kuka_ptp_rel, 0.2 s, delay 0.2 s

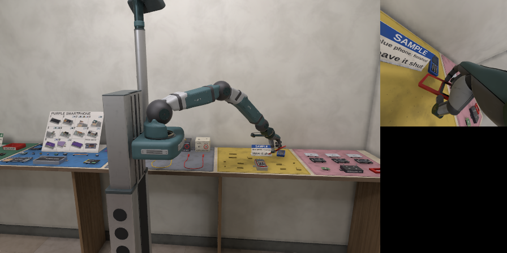R joints -35 70 61 1 -17, 686 448 910, 27 -3 -96, 65 74 16, 27, tips 16 19 106, 17 76 108, 6 45 63. Torso joints 743. Base. Camera 304 -1067 1405, -10 97 -22, 100 10 -1

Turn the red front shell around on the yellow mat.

PTP_REL {A1 -0.55, A2 -0.42, A3 0.77, A4 -0.97, A5 -5.12}
GRIP(11.7)
